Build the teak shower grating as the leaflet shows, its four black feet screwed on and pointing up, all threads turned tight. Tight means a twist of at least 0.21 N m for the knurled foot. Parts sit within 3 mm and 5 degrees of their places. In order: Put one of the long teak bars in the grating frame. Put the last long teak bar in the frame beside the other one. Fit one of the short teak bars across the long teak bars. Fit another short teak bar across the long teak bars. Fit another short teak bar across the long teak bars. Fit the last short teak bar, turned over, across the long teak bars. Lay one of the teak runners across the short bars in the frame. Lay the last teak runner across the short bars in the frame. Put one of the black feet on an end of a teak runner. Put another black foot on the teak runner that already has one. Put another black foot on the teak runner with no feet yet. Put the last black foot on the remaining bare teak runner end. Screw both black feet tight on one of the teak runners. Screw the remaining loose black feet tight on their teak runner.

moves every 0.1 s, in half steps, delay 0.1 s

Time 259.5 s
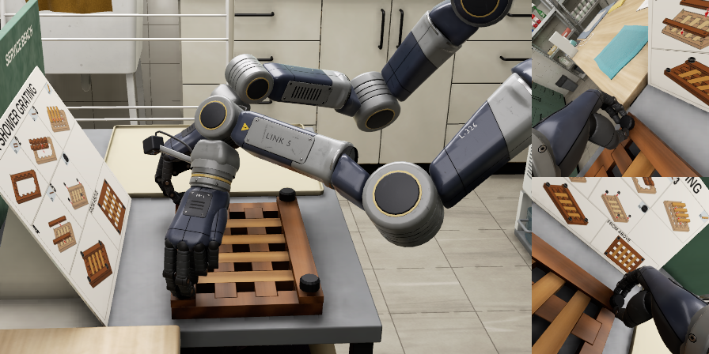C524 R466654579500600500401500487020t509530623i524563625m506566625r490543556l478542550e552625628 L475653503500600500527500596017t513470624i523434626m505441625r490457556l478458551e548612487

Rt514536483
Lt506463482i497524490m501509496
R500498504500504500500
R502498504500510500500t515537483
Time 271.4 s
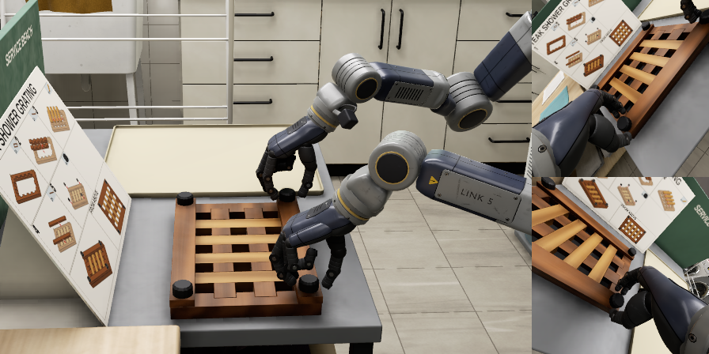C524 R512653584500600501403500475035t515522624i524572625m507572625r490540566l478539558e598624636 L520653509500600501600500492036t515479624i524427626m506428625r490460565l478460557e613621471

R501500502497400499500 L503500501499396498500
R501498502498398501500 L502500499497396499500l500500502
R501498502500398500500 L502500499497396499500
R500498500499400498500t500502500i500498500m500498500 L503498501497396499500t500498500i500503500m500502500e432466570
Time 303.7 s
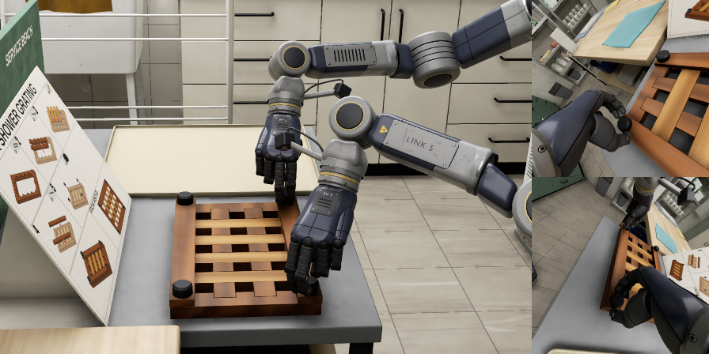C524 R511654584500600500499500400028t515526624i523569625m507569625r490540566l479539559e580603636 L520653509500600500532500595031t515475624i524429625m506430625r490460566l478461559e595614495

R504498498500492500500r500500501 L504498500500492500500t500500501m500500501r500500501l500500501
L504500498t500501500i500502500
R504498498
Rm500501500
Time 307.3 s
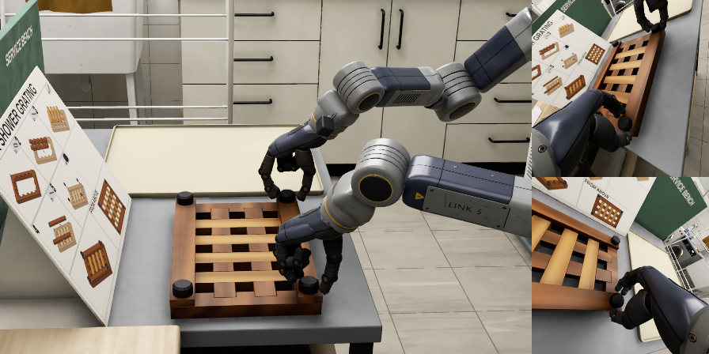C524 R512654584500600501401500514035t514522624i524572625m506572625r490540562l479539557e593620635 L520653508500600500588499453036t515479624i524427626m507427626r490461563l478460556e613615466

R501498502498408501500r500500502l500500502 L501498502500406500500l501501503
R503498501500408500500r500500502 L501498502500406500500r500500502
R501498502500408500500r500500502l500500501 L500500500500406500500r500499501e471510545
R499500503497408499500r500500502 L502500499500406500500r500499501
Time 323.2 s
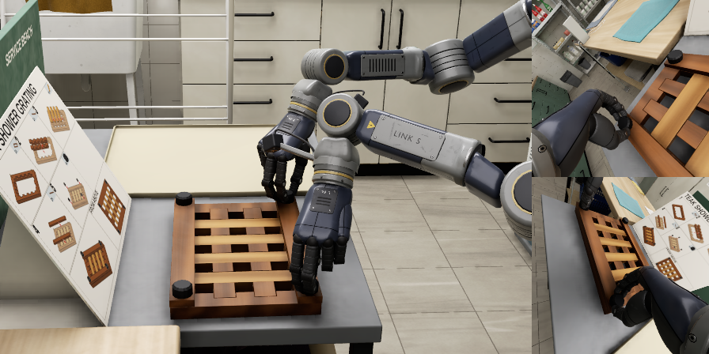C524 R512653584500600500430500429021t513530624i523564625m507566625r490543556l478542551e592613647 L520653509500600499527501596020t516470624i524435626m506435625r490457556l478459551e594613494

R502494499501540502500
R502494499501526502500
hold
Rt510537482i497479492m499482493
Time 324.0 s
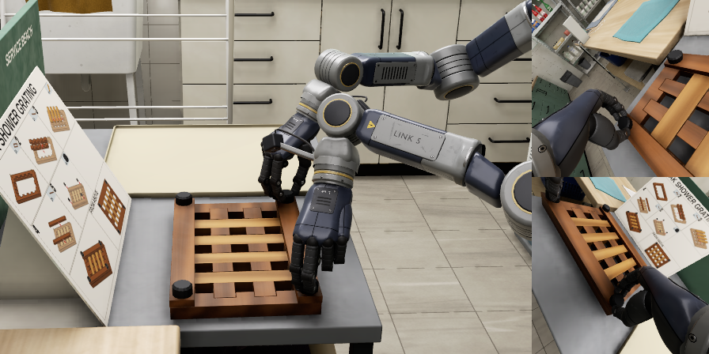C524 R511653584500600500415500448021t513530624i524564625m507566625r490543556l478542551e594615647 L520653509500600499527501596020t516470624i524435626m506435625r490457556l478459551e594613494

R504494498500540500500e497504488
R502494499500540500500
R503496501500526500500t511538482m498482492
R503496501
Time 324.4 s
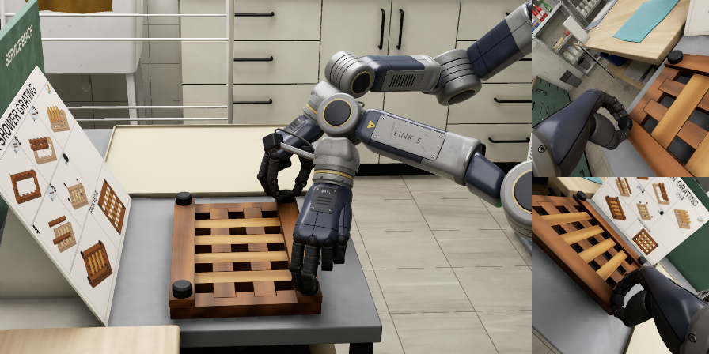C524 R512654584500600500404499470020t512530624i524564625m507566626r490543556l478542551e595617644 L520653509500600499527501596020t516470624i524435626m506435625r490457556l478459551e594613494

hold
hold
R503494501502514499500
R503494501502528499500t513538482
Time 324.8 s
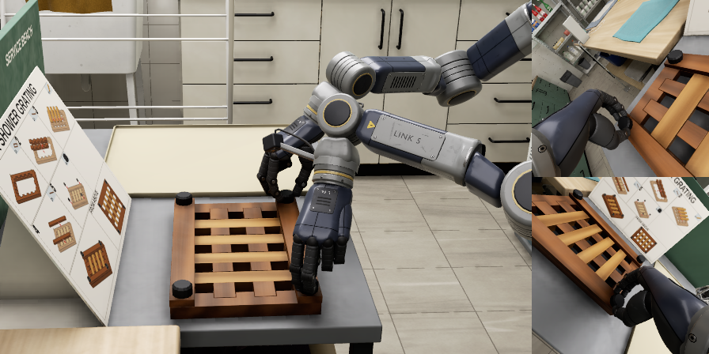C524 R512653584500600500403500474020t512530624i524564625m505566625r490543556l478542551e594617644 L520653509500600499527501596020t516471624i524435626m506435625r490457556l478459551e594613494

R503494501500532500500 Lm499517492
R503494501500530500500
R503494501500518500500
hold
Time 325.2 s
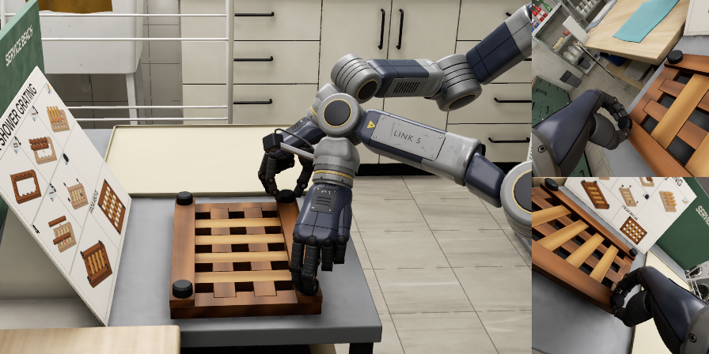C524 R512653584500600500400500492020t512530624i524564625m505566626r490543556l478542551e594618641 L520653509500600499528500596020t516470624i524435626m506435625r490457556l478459551e594613494

Rt514538482
R502496504t506535482m500481491
Rt493523488m501482492
Rt493516492i499486495m500494498
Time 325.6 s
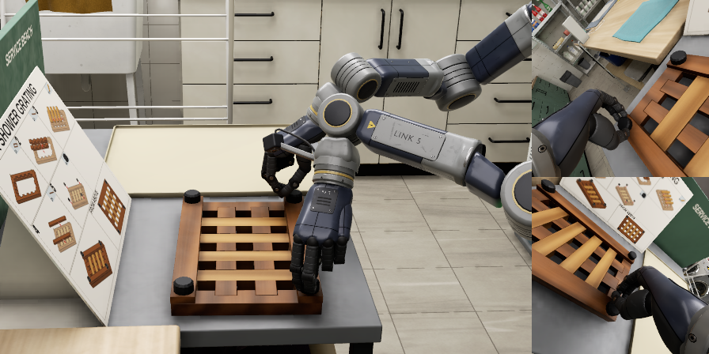C524 R511653584500600500400500493000t527551616i521556623m505550619r490543556l478542551e594618641 L520653509500600499528500596020t514471624i524436626m506435625r490457556l478459551e594613494

hold
Rt494512493i499487495m500499500
Rt490483507i501502501m501512507r500497507l501498507
R503496497m501514508
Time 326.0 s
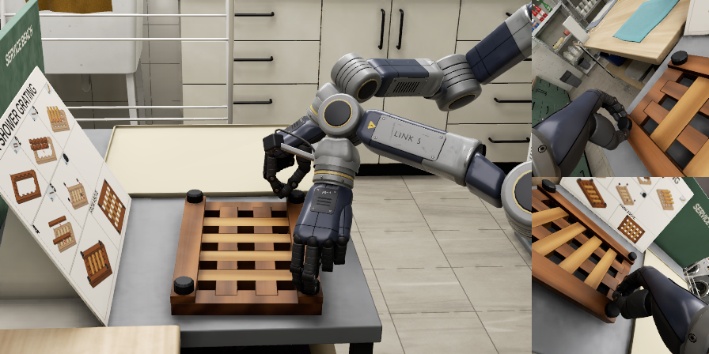C524 R512653584500600500400500493000t525550618i521558624m506551621r490542557l478541552e593618641 L520653509500600499528500596020t514471624i524436626m506435625r490457556l478459551e594613494

R503480492t491485506m501510506
R505476491t492488504i501500501m500502501r500500502
Rt494491502m500499499r500500502l500500502
Rt498497501m500498499r500500502
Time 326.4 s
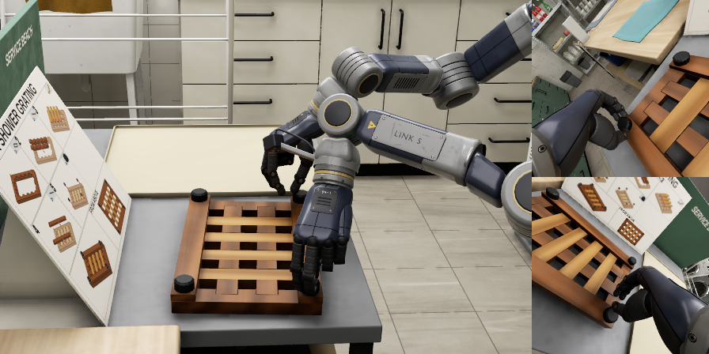C524 R512650583500600500400500493011t514534625i523559626m506560626r490541563l479540558e592617640 L520653509500600499528500596020t513471624i524436626m506435625r490457556l478459551e594613494

Rt501501500r500500502
R502492499r500500502l500499501
R502476499
R502464499
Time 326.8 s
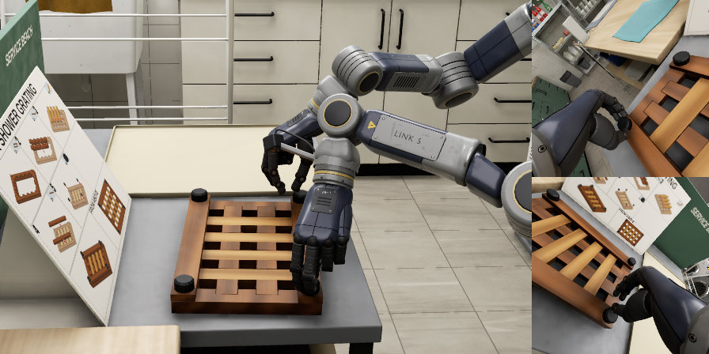C524 R512648583500600500400500493009t515534625i523559626m506559625r490540566l478539560e591616640 L520653509500600499528500596020t513471624i524436626m506435625r490457556l478459551e594613494

R503462501
R503470501t500494500i500506500m500507500 Lt504476492i498513496m500511496
R502484499t500486500i500514500m500515500 Lt501496499i500502499m500502499
Rt500486500i500514500 Lt500501500i500499500m500499500
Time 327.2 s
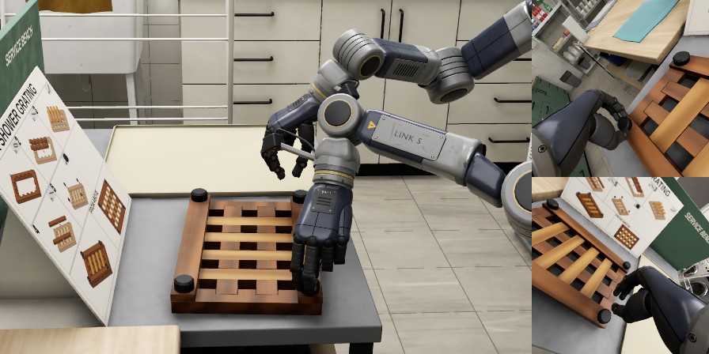C524 R512642583500600500400500493022t515529625i523565626m506566625r490540566l478539560e589614640 L520653509500600499528500596021t514472624i525436626m506435625r490457556l478459551e594613494

Lt500502500i499498500m500498500
Lt500503500i499497500m500497500
Rt500499500 Lt500506500i500494500m500494500r500501501l500501501
Lt501507500i500492500m500492500r500501502l501502503
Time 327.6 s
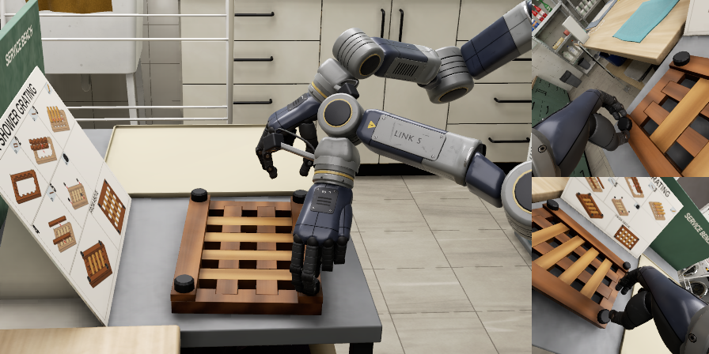C524 R512642583500600500400500493039t515520625i523574626m506573625r490540566l478539560e589614640 L520653509500600500528500596030t513476624i524431626m506430625r490457556l478459551e594613494

Lt501504500i500495500m500496500r500502506l501502505
Lr500501504
Lr500501507
Lr500501505l500500502
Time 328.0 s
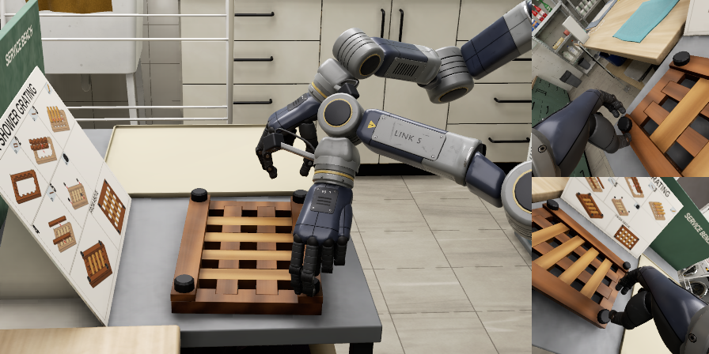C524 R512642583500600500400500493039t515520625i523574626m506574625r490540566l478539560e589614640 L520653509500600500528500596038t514480624i524426626m506426625r490459562l479461556e594613494

Lr500501503
Lr500500502l500500502
hold
Ll500500502
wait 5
R503500501
hold
hold
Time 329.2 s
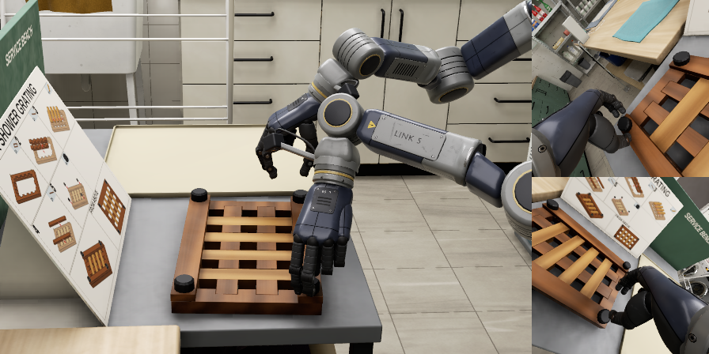C524 R512642583500600500400500493039t515520625i523574626m506574625r490540566l478539560e590614640 L520653509500600500528500596038t514480624i524426626m506426625r490459566l478461560e594613494

R503500501500492500500 L502494499
R503504501500480500500 L502488499
R502508504500466500500 L502478499
R502512504500454500500e508494525 L504470498
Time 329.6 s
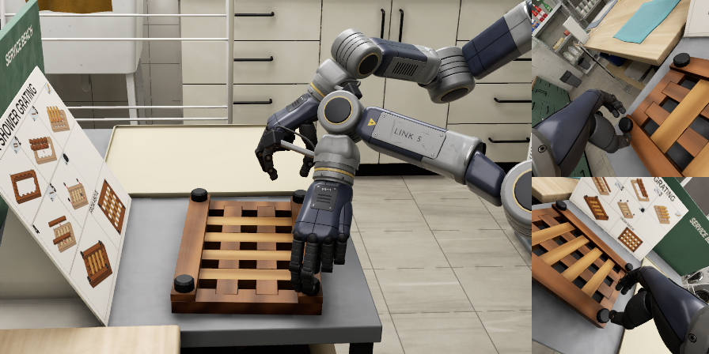C524 R512643583500600500402500479039t515520625i523574626m506574625r490540566l478539560e591614642 L520651509500600500528500596038t514480624i524426626m506426625r490459566l478461560e593612494

R500514506500452500500 L504472498
R500514506498458501500 L504482498
R502514504498472501500
R503512501501486502500
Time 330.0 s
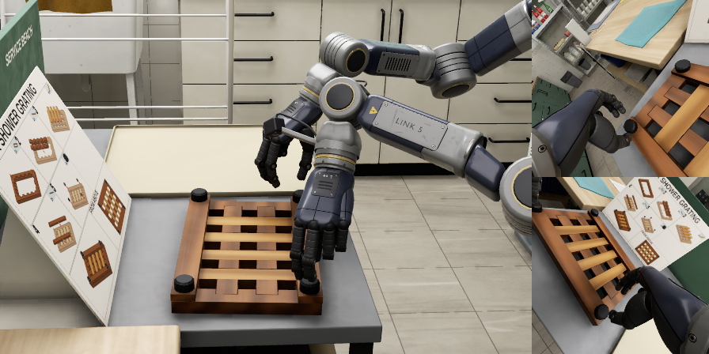C524 R511646584500600499413500451039t515520625i523574626m506574625r490540566l478539560e593614646 L520647509500600500528500596038t514480624i524426626m506426625r490459566l478461560e592611493

hold
R504500498500498500500 L502500499
L502500499
hold
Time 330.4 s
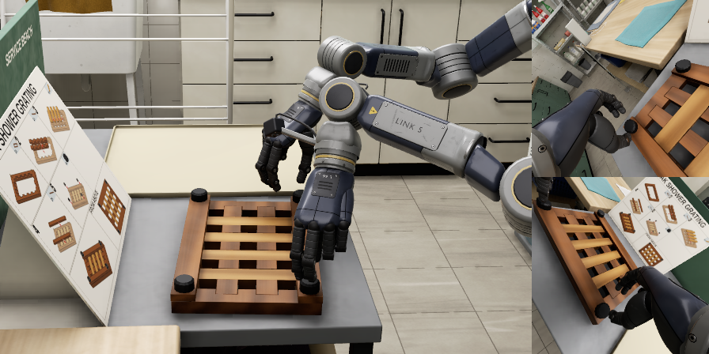C524 R512647584500600500414500448039t515520625i523574626m506574625r490540566l478539560e593614646 L520647509500600500528500596038t514480624i524426626m506426625r490459566l478461560e592611493

hold
R513498501
R526498500 L504500498
R533500501
R531498502
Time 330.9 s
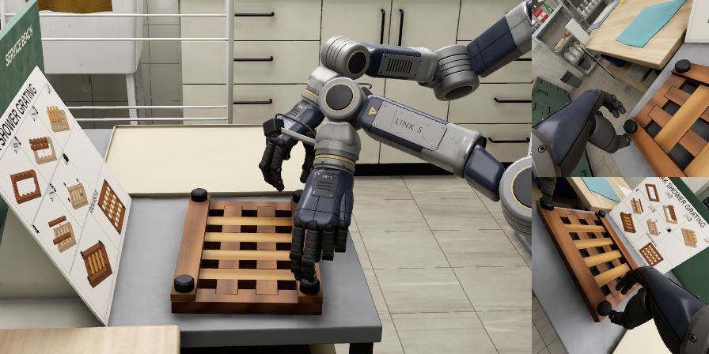C524 R515647584500600500414500448039t515520625i523574626m506574625r490540566l478539560e596616647 L520647508500600500528500596038t514480624i524426626m506426625r490460566l478461560e593611493

R518498501 L504498500
hold
hold
hold
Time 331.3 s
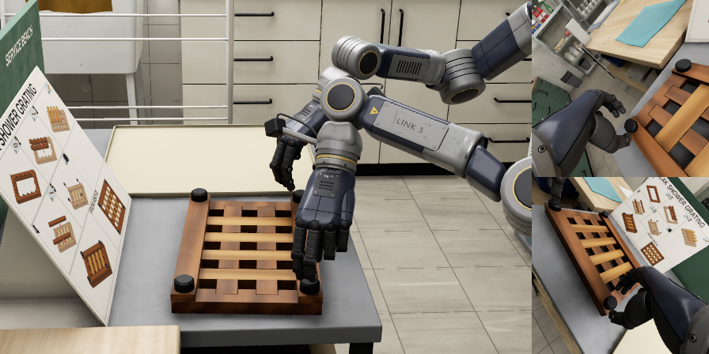C524 R518647585500600500414500448039t515520625i523574626m506574625r490540566l478539560e597617648 L520647509500600500528500596038t514480624i524426626m506426625r490459566l478461560e593611493

R504504498 L502506499
R504512498t500503500i500497500m500497500 L502514499503500501500t501497501i500503500m500503500
R502522499t501506499i500497499m500498499r500500499l501500499 L500522500t501496500i500504499m500502499r500500499
R501526502t500503500i500497500m500498500r500499500l501500500e504502498 L499526498t501498500i500502500m500502500
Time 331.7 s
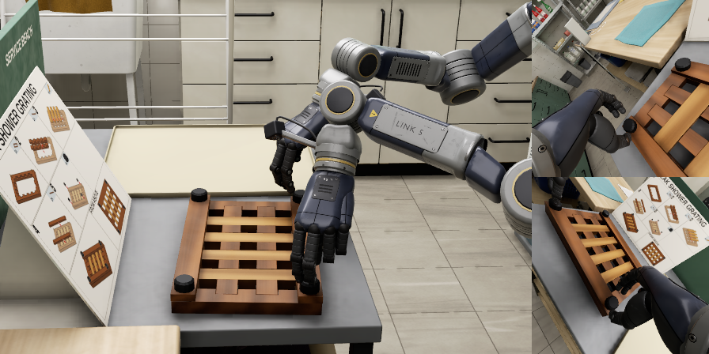C524 R518649584500600500414500448036t515521625i523573626m506572625r490540566l478539560e598618647 L520649509500600501527499596035t515479625i524428626m506428625r490460566l478461560e593612493

R502522499r500500501 L502522499
R502512499r500500501 L503512501
R502506499 L502504499
L502500499r500500501
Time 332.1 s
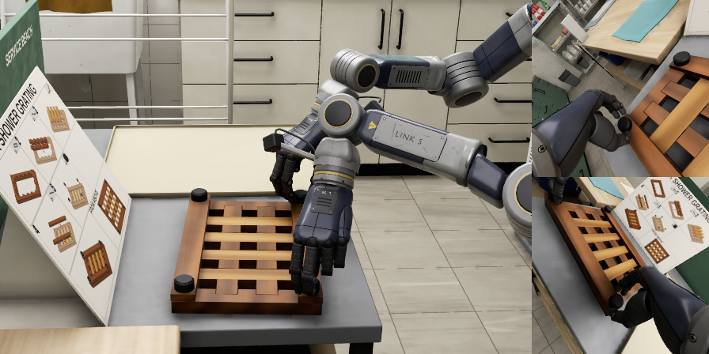C524 R518654585500600500414500448033t515523625i523571626m506571625r490540566l479539560e599618647 L520654509500600501528499596033t515477624i524429626m506429625r490460566l478461560e594613494

hold
hold
Rt500509500i500490500m500492500 Lt500492500i500510500m501508500
Rt500512500i500488500m500488500 Lt500488500i500512500m501512500
Rt500505499i500498499m500499499r500500499 Li500508499m500508500
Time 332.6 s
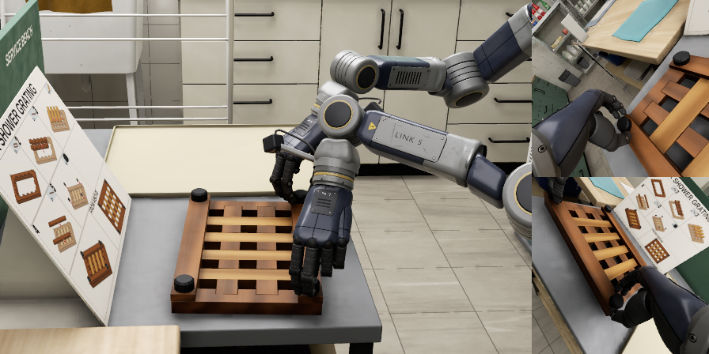C524 R518654585500600500414500448025t515526625i524566626m506567625r490540566l479539560e599619647 L520654509500600501528499596025t515474625i524434626m506433626r490460566l478461560e594613494

Rt502517494i499495497m500497497r500500498l500501498 Lt500493498i499505498m499504498r500500499
Rt504532487i498487494m499490494r500500497l500500497 Lt502477492i497512496m499510495r500500497l501500498
R502498499t505538482i498482493m499484493r500500497 Lt504464484i496519493m499517491
Rt504536483r500500497l501500497 Lt505461481i496521491m499519490r500500497l501499497
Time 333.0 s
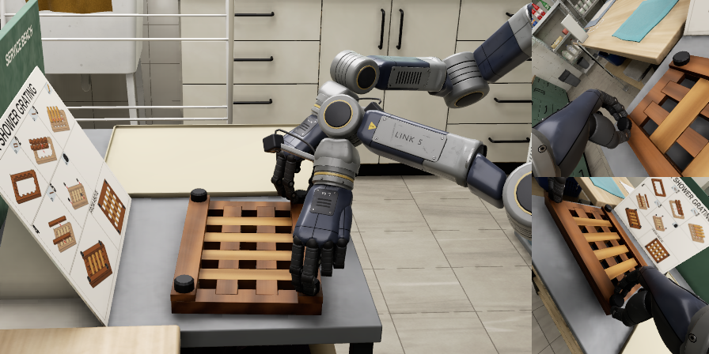C524 R518654585500600500414500448022t515529624i524565625m506566624r490540564l479539557e599619647 L520654509500600501528499596021t515472625i524436626m506435626r490460565l479461559e594613494

R502496499t504537483i497480493m499482493r500500497 Lt505461481i497523491m499521490r500500497
Rt503534485i496482494m500483493r500500497l501501498 Li497523491l501500498
Rt502526490i497486496m500486495r500500497l500500498 Lr500500497l500500498
Rl500500498 Ll500500498
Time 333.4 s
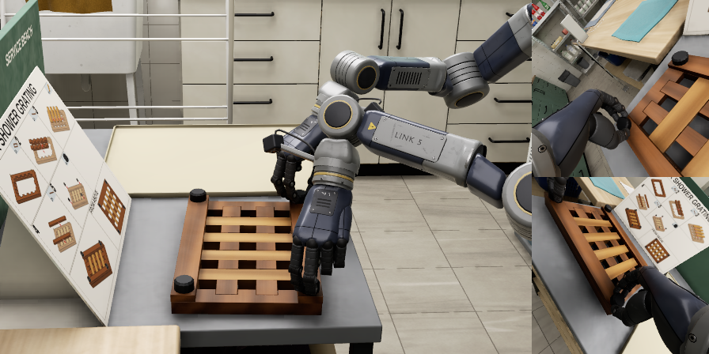C524 R518654585500600500414500448021t515530624i524564625m506566625r490540560l479540555e599619647 L520654509500600501528499596019t515471624i525438626m504436625r490460561l479460556e594613494

Rr500501497l500500498 Lt505461481r500500497l500500498
R502496499500504500500l500501498
R502496499500516500500 Lr499499498l500499498
R502496499500528500500
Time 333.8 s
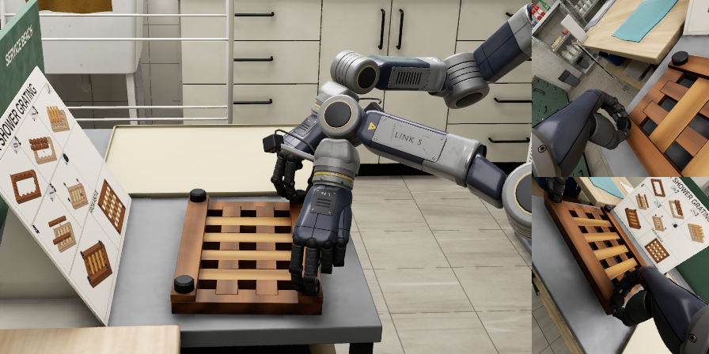C524 R518654585500600500413500451021t515529624i525564625m506566625r490541557l479540552e599619647 L519654509500600501528499596019t515471624i525438626m504436625r491460558l479460553e594613494

R502496499500534500500t504530487i497484494m500484493r499501499l500501499
R503496501500534500500t506534485i496483493m500482492 Lr500499499l500499499
R503496501501522502500t508537483i496481493m499480491r500502499
Rt510537483l500501500
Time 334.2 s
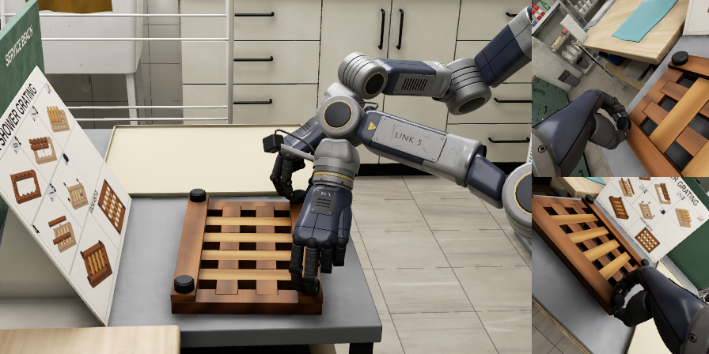C524 R518654584500600499404500472020t511530624i525563625m507567625r490542556l478541551e600622644 L519654509500600501528499596019t515471624i525438626m504436625r490458557l478459552e594613494

R503496501502502499500 Lr500499499
hold
hold
R503496501500508500500
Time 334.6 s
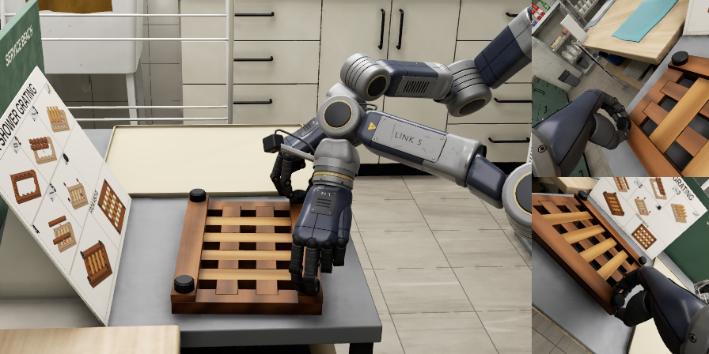C524 R518654584500600500404500474019t511530624i525563625m504566625r490543556l478542551e600621643 L519654509500600501528499596019t515471624i525438626m504436625r490458556l478458551e594613494

R503496501500514500500t512537482i495481492
R503496501500510500500
hold
hold
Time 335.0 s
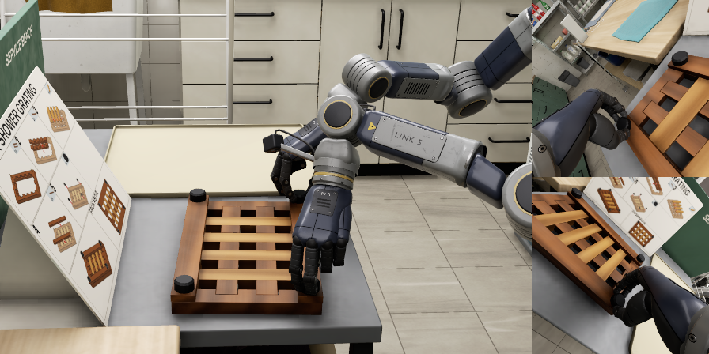C524 R518654584500600499402500479020t511530623i524563625m504566625r490543556l478542551e600622642 L519654509500600501528499596019t515471624i525438626m504436625r490458556l478458551e594613494

R503496503502510499500
R503496503502516499500
R503496503500512500500t514537482e493496499
R502496504
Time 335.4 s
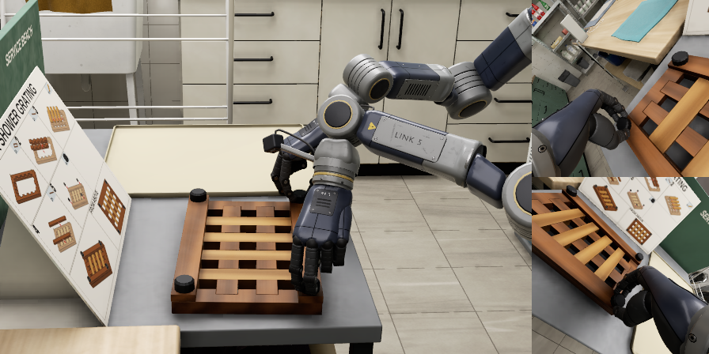C524 R518654584500600500401500486019t510530623i523563625m504566625r490543556l478542551e599622642 L519654509500600501528499596019t515471624i525438626m504436625r490458556l478458551e594613494

hold
hold
R502498504502472499500t508520494i498490497m501490496 Lt502478493i497511496m501510496
R502498504503446501500t499500500i500499500m500499500 Lt501500500i500501500m500501500
